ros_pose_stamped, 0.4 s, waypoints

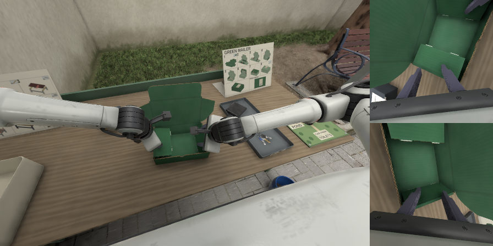R 437 -180 75, 51 4 -86, 79 -40 45, 61. L 465 27 100, 38 -11 -92, -88 -35 -32, 59. Base. Camera 141 -19 566, 62 -17 -77, -26 -96 0
right_pose: {position: {x: 0.4372, y: -0.1801, z: 0.0751}, orientation: {x: 0.804, y: 0.531, z: 0.234, w: 0.128}}
right_gripper: {position: 0.0615}
left_pose: {position: {x: 0.4647, y: 0.0266, z: 0.1002}, orientation: {x: -0.799, y: 0.568, z: -0.189, w: 0.066}}
left_gripper: {position: 0.0586}
base: {forward: 0.0000, left: 0.0000, turn_left: 0.000}

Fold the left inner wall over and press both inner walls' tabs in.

right_pose: {position: {x: 0.4340, y: -0.1823, z: 0.0624}, orientation: {x: 0.810, y: 0.533, z: 0.218, w: 0.113}}
right_gripper: {position: 0.0600}
left_pose: {position: {x: 0.4649, y: 0.0170, z: 0.1033}, orientation: {x: -0.798, y: 0.572, z: -0.189, w: 0.002}}
left_gripper: {position: 0.0597}
base: {forward: 0.0000, left: 0.0001, turn_left: 0.000}
